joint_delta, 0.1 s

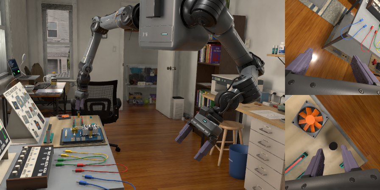R joints 15 91 -92 77 -10 -2 -40, 116 -753 89, 4 -26 -96, -79 -59 13, 42. L joints -53 3 38 128 -62 -23 -137, 192 330 171, 53 -28 -80, -8 -96 28, 94. Torso joints 613. Camera 858 932 517, -60 -78 -18, -80 60 3

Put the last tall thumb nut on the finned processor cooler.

R507459511377457679476500
